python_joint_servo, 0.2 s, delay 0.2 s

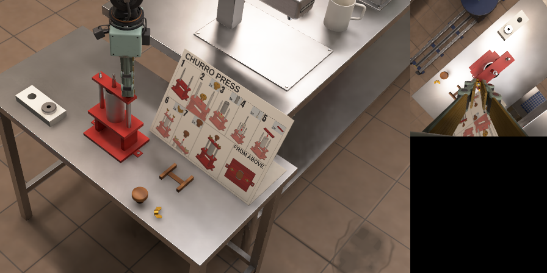R joints 43 43 83 0 54 6, 673 -602 267, 0 0 -100, 76 65 0, 13. Torso joints 155. Camera -234 -1518 1514, 55 38 -75, 64 -77 8
arm.servo_j([0.752, 0.750, 1.455, -0.003, 0.938, 0.109])
arm.gripper.move(0.013)
torso.move(0.155)

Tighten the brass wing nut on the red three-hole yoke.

arm.servo_j([0.752, 0.751, 1.453, -0.001, 0.941, 0.680])
